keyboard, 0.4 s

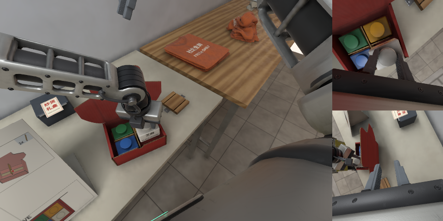R -117 156 473, -41 86 -28, -57 0 82, 30. L -64 404 262, 4 98 20, 99 0 -17, 39. Base. Head -26 52. Camera 529, 0 79 62, 100 0 0

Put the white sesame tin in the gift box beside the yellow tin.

L> f44 w1 x10
